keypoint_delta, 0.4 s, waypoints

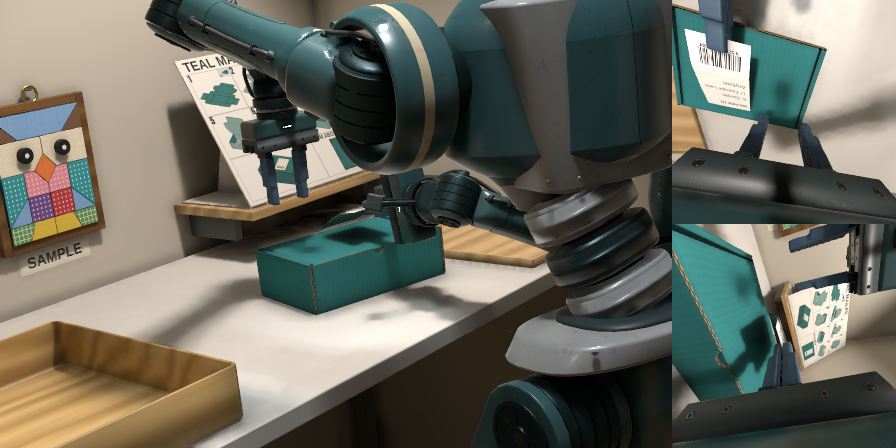R 12 363 1618, -55 16 82, -10 -99 13, 0. L -115 329 1630, 0 100 0, -82 0 -57, 42. Base. Camera 1273, -3 23 97, 99 12 0

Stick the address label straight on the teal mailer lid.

R499523501500495502501504501 L547522531499501502500501501 B500500500
